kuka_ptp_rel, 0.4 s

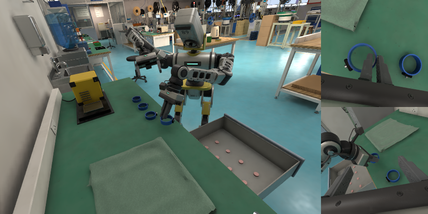R joints -11 133 26 122 86 -17 -121, 496 -167 424, 80 43 -41, 41 -90 -14, 97. L joints 89 -4 -63 47 -116 79 10, 631 -65 269, 40 -30 -87, -59 -81 0, 10. Torso joints 197. Camera 1163 120 663, -80 -30 -52, -30 95 -8

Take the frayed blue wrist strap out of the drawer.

L: PTP_REL {A1 -2.90, A2 0.82, A3 -1.29, A4 1.60, A5 -1.02, A6 -2.28, A7 0.66}
L: GRIP(0.0)
